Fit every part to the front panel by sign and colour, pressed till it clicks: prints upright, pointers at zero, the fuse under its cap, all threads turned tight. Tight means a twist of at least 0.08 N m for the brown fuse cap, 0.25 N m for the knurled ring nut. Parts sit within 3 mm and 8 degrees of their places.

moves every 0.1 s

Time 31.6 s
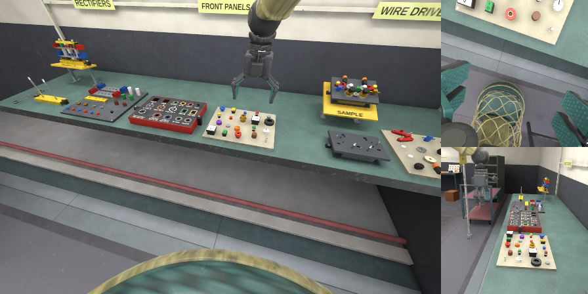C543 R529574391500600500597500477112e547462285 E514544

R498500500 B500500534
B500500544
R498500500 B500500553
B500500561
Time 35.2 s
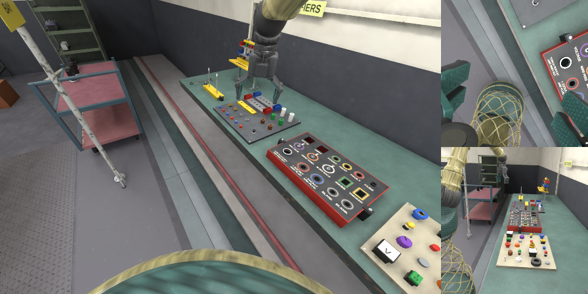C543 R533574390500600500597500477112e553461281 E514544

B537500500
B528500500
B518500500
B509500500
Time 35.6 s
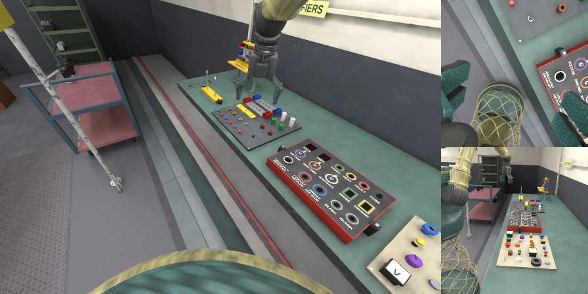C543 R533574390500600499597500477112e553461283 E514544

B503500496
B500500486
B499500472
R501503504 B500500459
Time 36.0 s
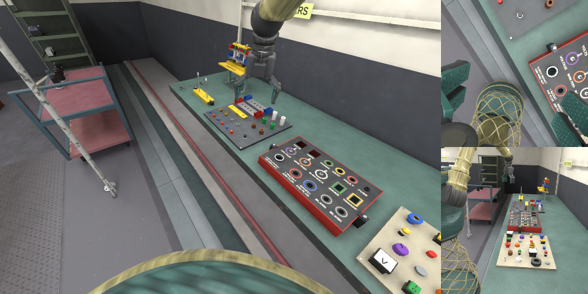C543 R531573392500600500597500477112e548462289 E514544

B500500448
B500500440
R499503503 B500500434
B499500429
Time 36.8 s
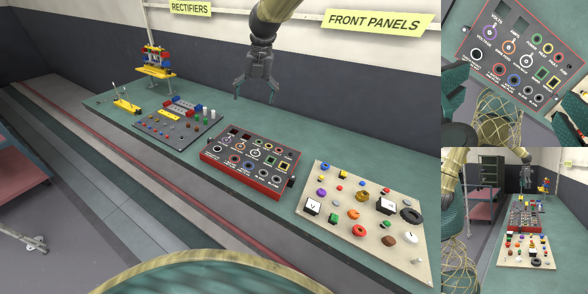C543 R531574394500600500597500477112e547464291 E514544

B500500445
B500500456
R498502502 B500500468
R498502502 B500500481
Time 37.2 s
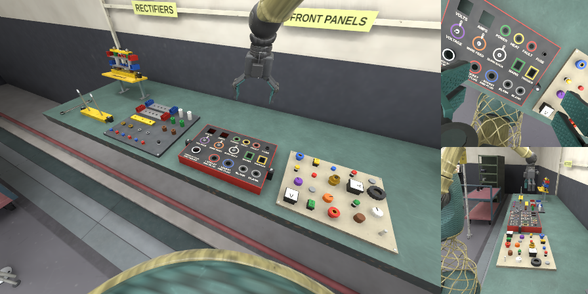C543 R530574394500600500597500477112e548464291 E514544

hold
R498501501
hold
hold
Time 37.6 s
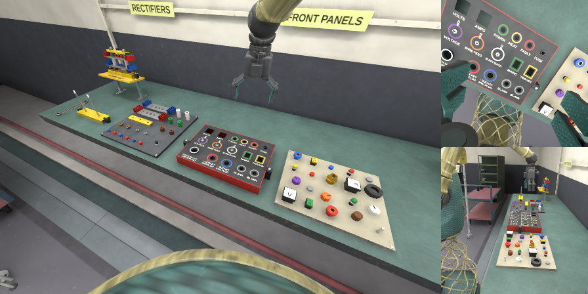C543 R530574394500600500597500477112e548464290 E514544

R501502502
hold
hold
hold
hold
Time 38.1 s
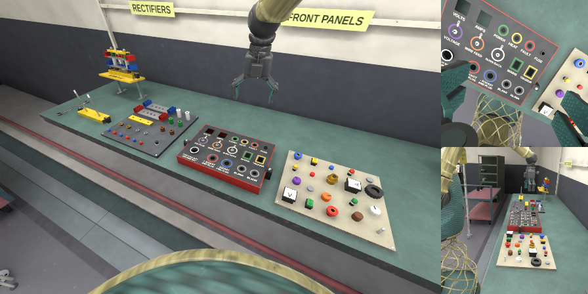C543 R530574394500600500597500477112e548464290 E514544

E496499
E476495
E447489
E420483
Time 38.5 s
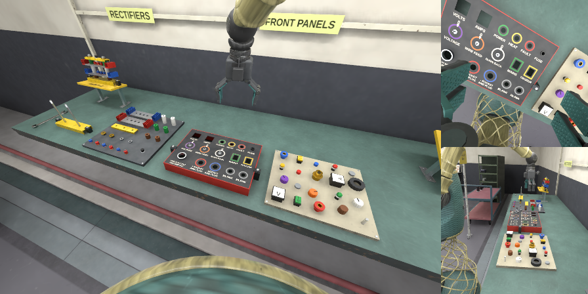C541 R508575396500600500600500490112e540464295 E506542

E411481
E424483
E453490
hold
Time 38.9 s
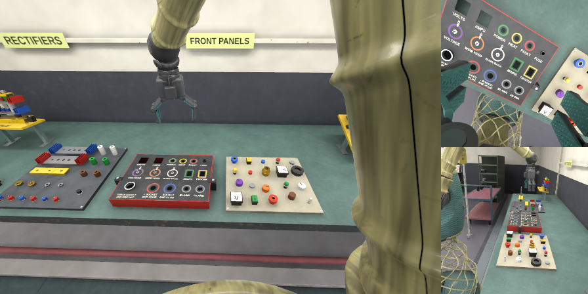C537 R459576390500600500598500520112e518466303 E489538

hold
hold
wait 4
R500502501
R500504500499499500500
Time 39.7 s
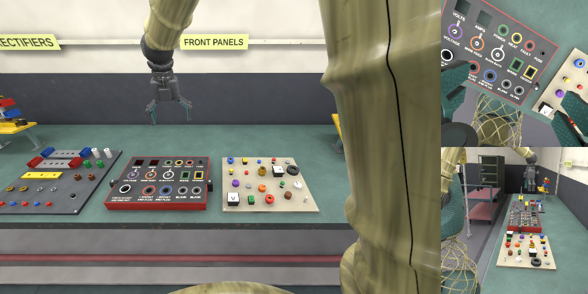C537 R456576389500600500598500522112e517466303 E488538

R500505499498498500500
R501507499498497500500e509497499
R501509498497496500500e512497502
R502510496497495500500e513498504
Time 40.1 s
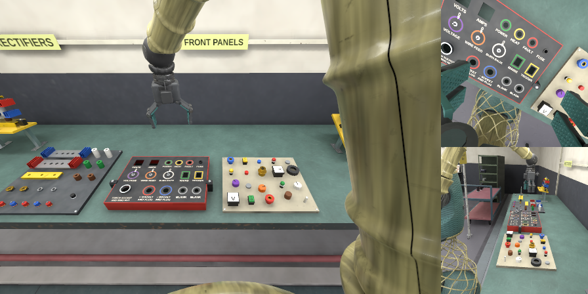C537 R457579387500600496596501527112e520466307 E488538

R502510495496495500500e515498505
R502511494495494500500e516500507
R503513494495492500500e518501510
R503514494495491500500e520502512
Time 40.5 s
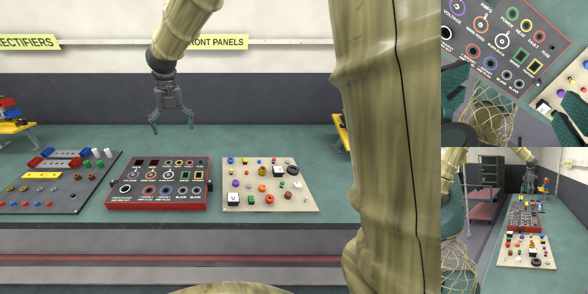C537 R458584384501599489593503537112e526468313 E488538

R504514493494491501500e522503514
R504515492494491501500e524505515
R505514493494490501500e526506516
R506514492494489502500e528508518
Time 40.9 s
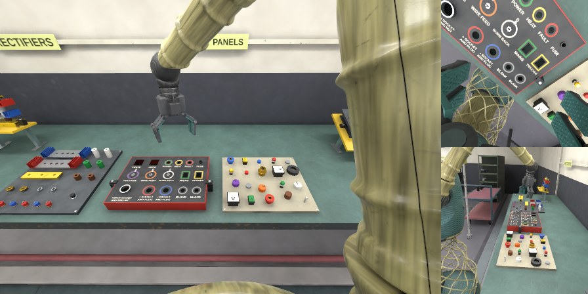C537 R460589380502598481586508550112e535473323 E488538

R507514492494488502500e530509519
R508514492494488502500e531511520
R508514493494488503500e532514520
R509513494494487504500e534516520
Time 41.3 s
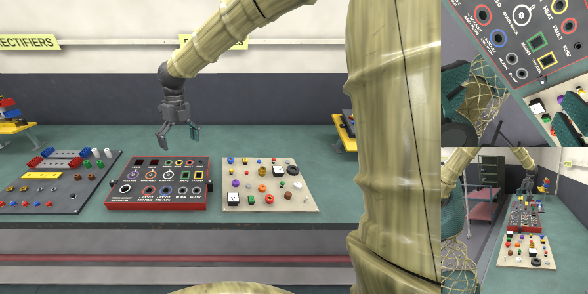C537 R464595376503596473575516565112e547480334 E488538

R510512495494487504500e535518520
R511511496495487504500e536520520
R512511497496487505500e538522519
R514511499496487505500e539523518
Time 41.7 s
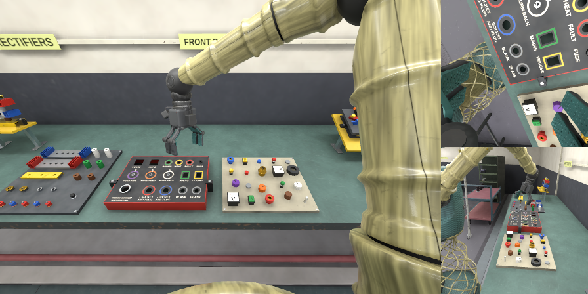C537 R469599374502594467559526577112e562490345 E488538

R515511500497487505500e540526517
R516510501498487506500e541528516
R518510503498488506500e542529513
R520510505499488506500e542530511
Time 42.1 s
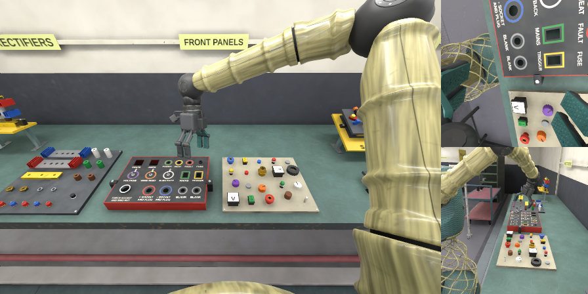C537 R477603375501594465540532586112e578504354 E488538

R520510506500489506500e542532509
R522509508500490506500e542532506
R524510509501490506500e542533504
R525510510502490506500e542533501
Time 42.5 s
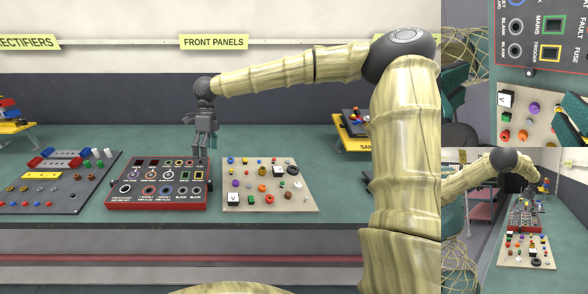C537 R487606378497594466522534591112e595521358 E488538

R526510511502492505500e541534499
R528510512503493505500e541532495
R530510513504493505500e541531492
R532510513504494504500e540531490
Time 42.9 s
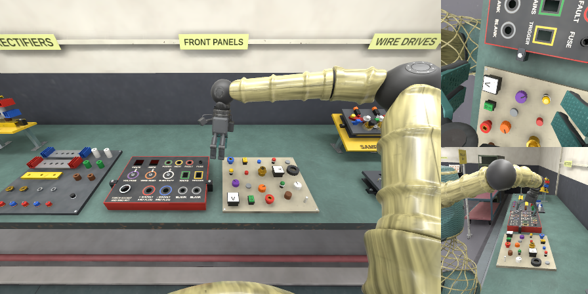C537 R501610383493595470509530595112e612536358 E488538

R532510513504495503500e539531488
R533510513505495502500e537529486
R534510513505496502500e535527484
R535510512505497501500e535527482
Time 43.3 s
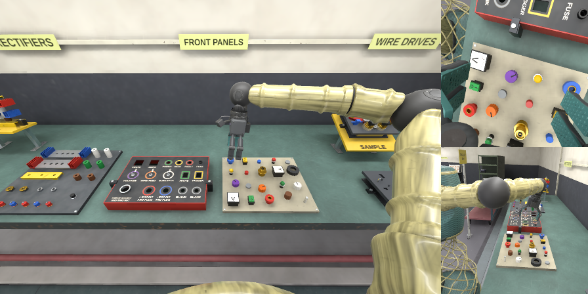C537 R516614389491597477501523597112e627550353 E488538

R536510511505497501500e533524480
R536509511505498500500e531520479
R535508510505499499500e529520479
R535508508505499499500e529519477
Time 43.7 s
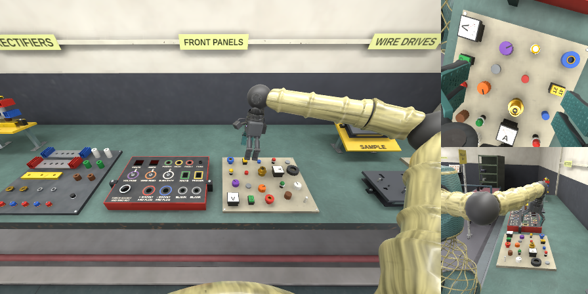C537 R532617393491598485498515599112e640561345 E488538

R535508508505499499500e526516477
R534507507505499498500e525516477
R532506506504500498500e522513478
R530506505504500497500e520511479
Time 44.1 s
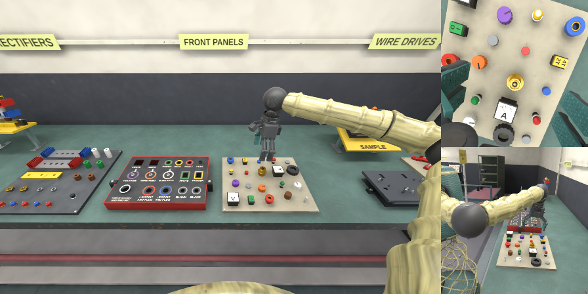C537 R547619396493599492498508600112e649568337 E488538

R529505504504500497500e519510479
R527504503503500498500e519508478
R525504502503500498500e516507480
R522503502503500497500e513505483
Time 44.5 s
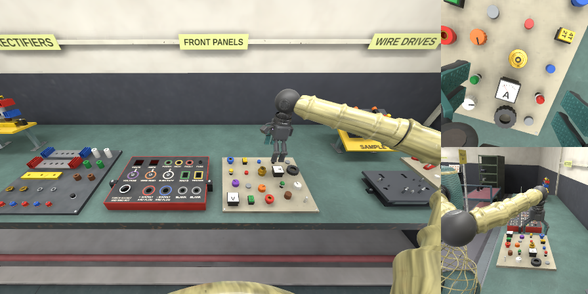C537 R559620396496600497498503600112e656573329 E488538

R519503502502501497500e512503484
R516503502502501498500e510503486
R513502501501500498500e510504487
R510502501
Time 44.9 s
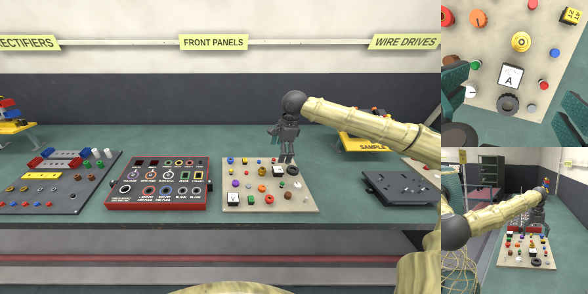C537 R566621397499600499499501600112e659575325 E488538

R506502501501500499500
R503501501
hold
R500502501
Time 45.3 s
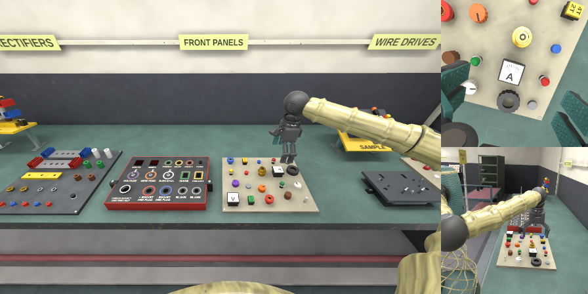C537 R568621397500600500499500600112e660575323 E488538

hold
hold
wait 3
R498502502
hold
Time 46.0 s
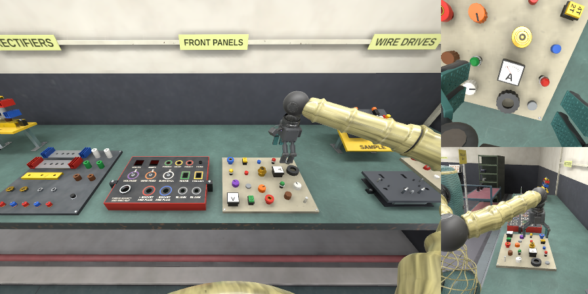C537 R567621397500600500499500600112e660575324 E488538

hold
hold
R500506500500500499460
R501512499499501499460
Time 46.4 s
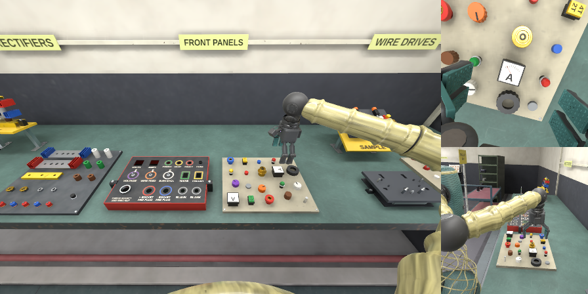C537 R567623397500600500499500600099e660575324 E488538

R501520498499501500460
R501526498500500500477
R500529498
R500529499e506508493
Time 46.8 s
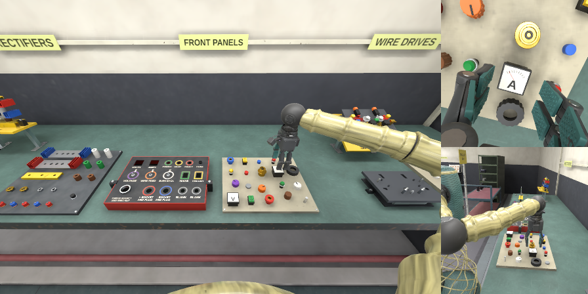C537 R568634395501600500499500600064e661577323 E488538

R500528500e504509493
R499527500e504507494
R499518501
R499510501
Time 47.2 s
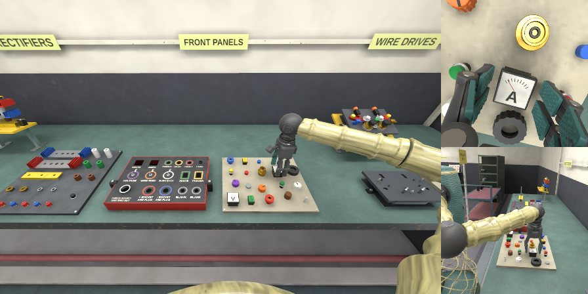C537 R568642395501600500499500600064e661580322 E488538

R499504501
hold
R499502501500501500460
R499502501500501500460
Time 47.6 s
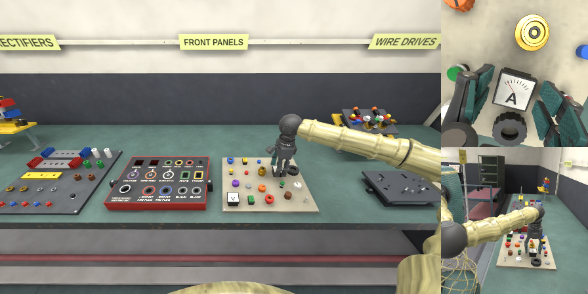C537 R568643395500600500500500600064e661581322 E488538

R500501500500500500460
hold
R499501501
R499501501500500500460
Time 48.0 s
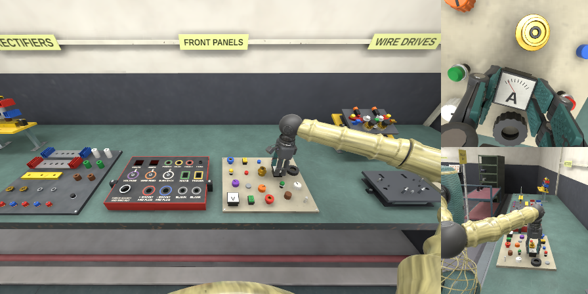C537 R568643395500600500500500600047e661581322 E488538

R499502501500500500490
R499502501500500500490
R499502501500500500490
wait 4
R500494501
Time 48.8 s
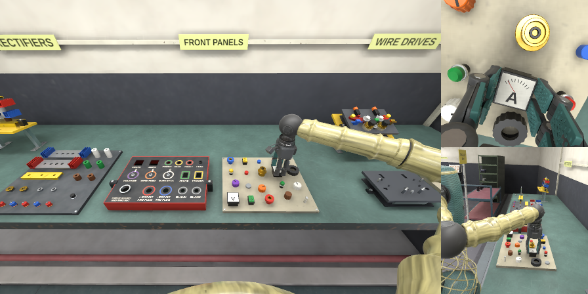C537 R568643395500600500500500600047e661581322 E488538

R499485501
R495473501500504500500
R489466501500508500500
R475467503499511500500e489492515
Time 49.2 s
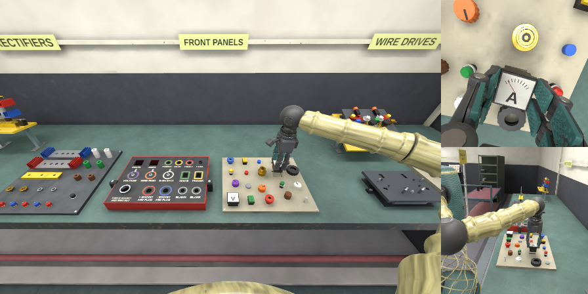C537 R566632395500600500506500600047e661577323 E488538

R462473504499513500500e481494525
R453485505500514499500e478494529
R449495504500515500500e472494532
R447501504500515500500e472496531
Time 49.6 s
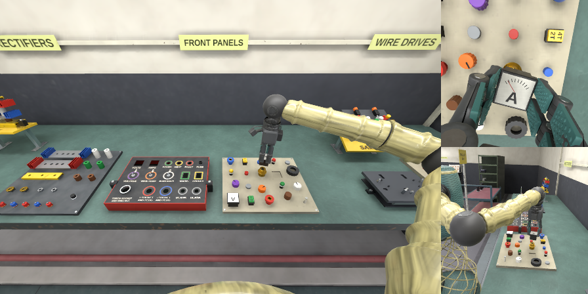C537 R547624396501600500527500596047e649575337 E488538

R447502505500514500500e469497531
R447501505500514501500e467496530
R446502504500515501500e465496529
R447503505500515501500e463496528
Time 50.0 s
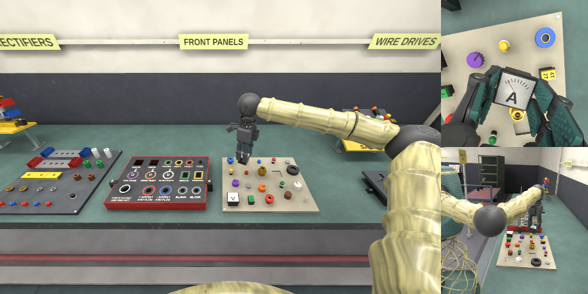C537 R524623398500600500548500588047e633574352 E488538

R447503505500514500500e464498526
R447502505500514500500e461496525
R447503504500514500500e461498523
R447502504501515501500e460498521
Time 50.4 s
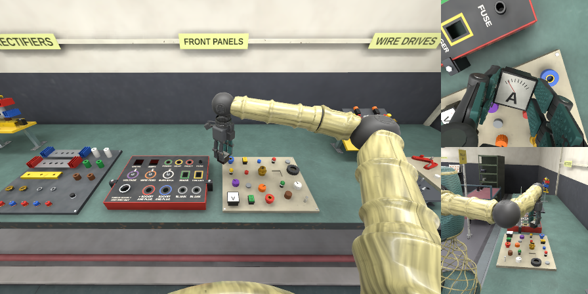C537 R500624400501600499566500575047e614573365 E488538

R447502504501515501500e459494519
R448503504500514500500e456495518
R448502505500514500500e457498516
R447502505500514501500e456496514
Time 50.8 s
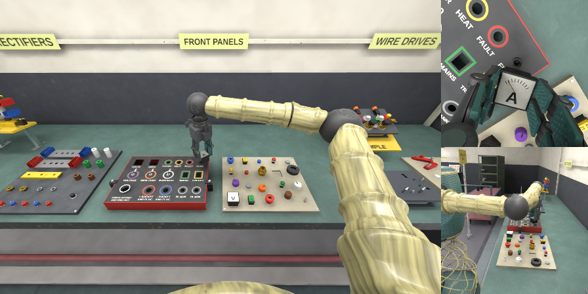C537 R477625401501600499581500558047e593573373 E488538

R447502504501515501500e455495512
R447503504501515500500e455498510
R447502505500514500500e454497508
R447503505500514501500e454496506
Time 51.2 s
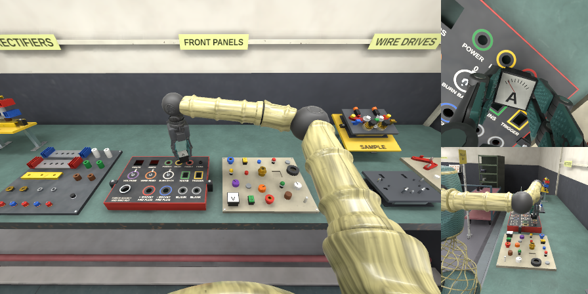C537 R454625402501600499592500538047e570573378 E488538

R447503505501515501500e453495504
R447502505501515500500e451497502
R448503505501514500500e452498500
R454505505501514501500e460496498
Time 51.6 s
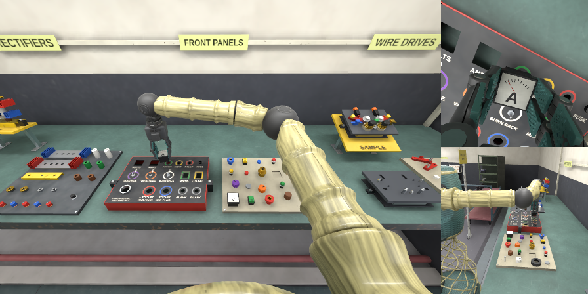C537 R431627404501600499599499517047e547574379 E488538

R462507504501514501500e467497497
R475509503500510501500e478502498
R487510503500506501500
R495508502
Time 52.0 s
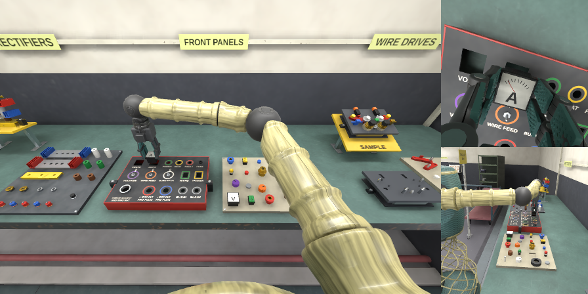C537 R419629404500600499600500501047e535574378 E488538

hold
hold
hold
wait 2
R501502502
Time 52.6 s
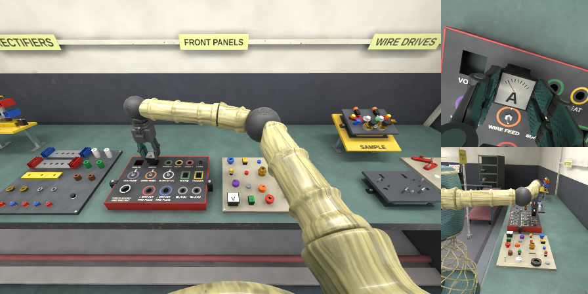C537 R418629404499600500600501500047e535574378 E488538

hold
R500502501
hold
hold
R500506502500500499500
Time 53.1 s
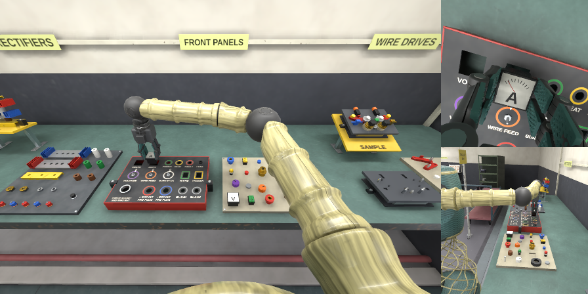C537 R419630405500600500600500500047e535574378 E488538

R500511502
R499513501
R500512501
R500507501
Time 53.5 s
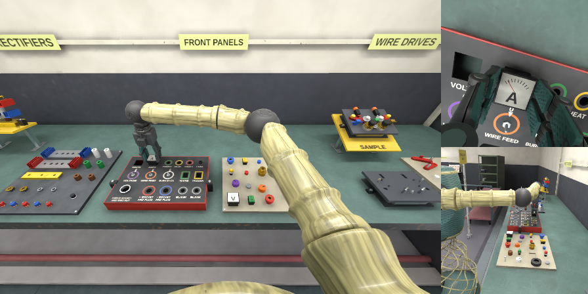C537 R419634405500600500600500501047e535576378 E488538

hold
hold
R500508501
R500514501
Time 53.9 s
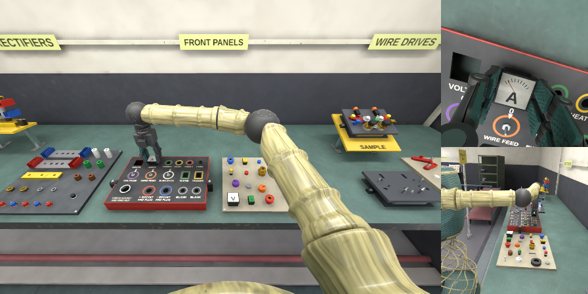C537 R419636405500600500600500501047e535576378 E488538

R499517501e504509501
R499516501
R500516501
R500517501
